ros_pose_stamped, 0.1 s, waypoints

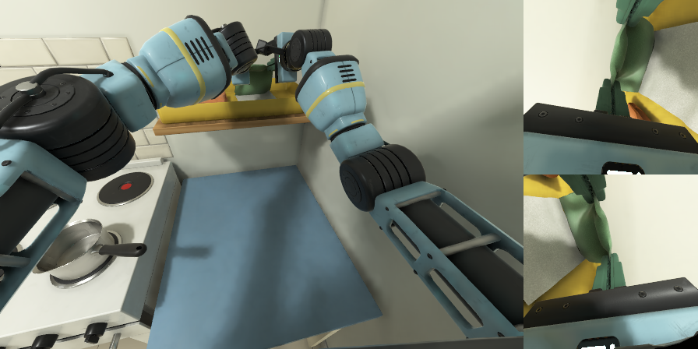R 807 -67 1308, 91 31 -28, 28 5 96, 3. L 797 29 1306, 96 1 -29, -29 -4 -95, 4. Base. Head -3 40. Camera 152 -4 1404, 76 -4 -64, -5 -100 0
right_pose: {position: {x: 0.8074, y: -0.0671, z: 1.3078}, orientation: {x: 0.479, y: 0.643, z: 0.494, w: 0.337}}
right_gripper: {position: 0.0027}
left_pose: {position: {x: 0.7966, y: 0.0292, z: 1.3058}, orientation: {x: -0.582, y: 0.556, z: -0.427, w: 0.413}}
left_gripper: {position: 0.0035}
base: {forward: 0.0000, left: 0.0000, turn_left: 0.000}
head: {pan: -0.048, tilt: 0.700}

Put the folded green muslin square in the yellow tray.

right_pose: {position: {x: 0.8019, y: -0.0677, z: 1.3061}, orientation: {x: 0.487, y: 0.651, z: 0.482, w: 0.326}}
right_gripper: {position: 0.0022}
left_pose: {position: {x: 0.7907, y: 0.0287, z: 1.3040}, orientation: {x: -0.590, y: 0.561, z: -0.419, w: 0.401}}
left_gripper: {position: 0.0000}
base: {forward: -0.0009, left: 0.0002, turn_left: 0.000}
